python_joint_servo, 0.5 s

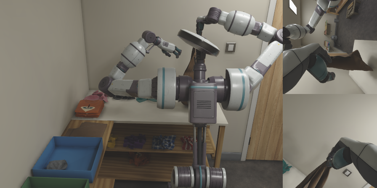R joints 151 45 -84 116 67 -78 66, 683 -66 1451, 46 6 -89, 87 16 46, 0, tips 21 49 154, 29 68 155, 5 63 154. L joints 88 50 -25 123 103 -74 -63, 608 122 1291, 66 -36 -66, 42 91 -7, 41, tips 21 -27 153, 30 -89 154, 6 -88 154. Torso joints 447. Base. Camera -1295 239 1815, 91 6 -41, 6 -100 0
right.servo_j([2.640, 0.784, -1.465, 2.032, 1.177, -1.360, 1.143])
right.gripper.move(0.000)
right.move_thumb(0.021, 0.049, 0.154)
right.move_index(0.029, 0.068, 0.155)
right.move_middle(0.005, 0.063, 0.154)
left.servo_j([1.542, 0.873, -0.430, 2.150, 1.802, -1.296, -1.092])
left.gripper.move(0.041)
left.move_thumb(0.021, -0.027, 0.153)
left.move_index(0.030, -0.089, 0.154)
left.move_middle(0.006, -0.088, 0.154)
torso.move(0.447)
base.move(0.000, 0.000, 0.000)

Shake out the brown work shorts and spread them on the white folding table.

right.servo_j([2.653, 0.778, -1.458, 2.030, 1.158, -1.411, 1.136])
right.move_thumb(0.025, 0.086, 0.138)
right.move_index(0.029, 0.044, 0.145)
right.move_middle(0.007, 0.051, 0.148)
left.servo_j([1.550, 0.898, -0.478, 2.111, 1.803, -1.311, -0.782])
left.gripper.move(0.040)
left.move_middle(0.006, -0.089, 0.154)
